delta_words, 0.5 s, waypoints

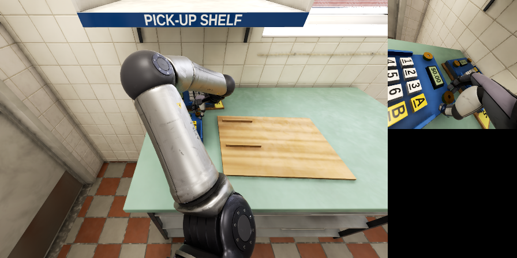R 17 417 517, -15 98 -8, -44 0 90, 33, tips 12 17 104, 20 62 105, 6 62 105, -8 34 55. Base. Head -67 45. Camera 459, 0 70 71, 100 0 0

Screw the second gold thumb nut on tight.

R right 1 near 1 tipaway 6 ccw 51 tipright 4 close 1t500500500i500500500m500500500r500500500 B500500500
